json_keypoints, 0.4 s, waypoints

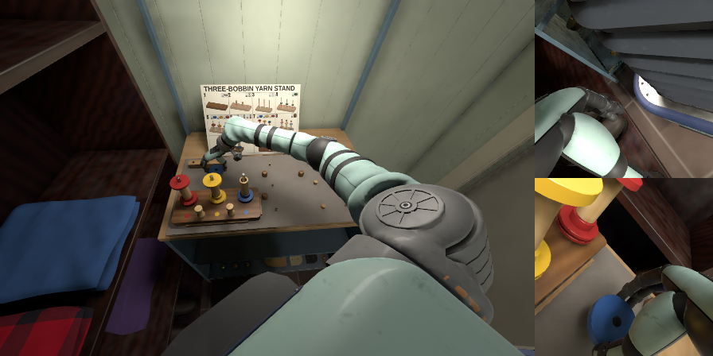R 580 -176 897, 1 0 -100, 51 86 0, 51, tips 13 7 105, 20 70 105, 5 70 105. L 40 247 466, -25 13 -96, -85 44 28, 81, tips 13 10 103, 18 -89 104, 3 -90 105. Base. Head -36 48. Camera 87 -45 1436, 50 -39 -77, -58 -81 4
{"right": {"points": [579.8, -175.2, 1017.0, 562.6, -206.0, 897.0, 598.3, -145.1, 897.0], "thumb": [12.7, 6.7, 104.6], "index": [20.0, 69.5, 105.2], "middle": [5.3, 70.2, 104.9]}, "left": {"points": [69.9, 231.3, 581.5, -3.2, 269.1, 480.7, 82.4, 224.5, 452.2], "thumb": [12.7, 10.4, 103.3], "index": [17.8, -89.0, 104.3], "middle": [3.4, -89.5, 105.2]}, "base": [0.0, 0.0, 0.000], "head": [-0.621, 0.836]}

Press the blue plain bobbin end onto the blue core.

{"right": {"points": [480.5, -228.4, 1126.7, 466.4, -252.4, 1006.7, 494.5, -204.2, 1006.8], "thumb": [13.6, 26.1, 102.6], "index": [19.0, 59.0, 104.2], "middle": [5.4, 59.8, 103.0]}, "left": {"points": [69.8, 230.9, 581.5, -3.3, 268.8, 480.7, 82.3, 224.3, 452.1], "thumb": [12.7, 10.3, 103.3]}, "base": [-0.2, -0.1, 0.000]}
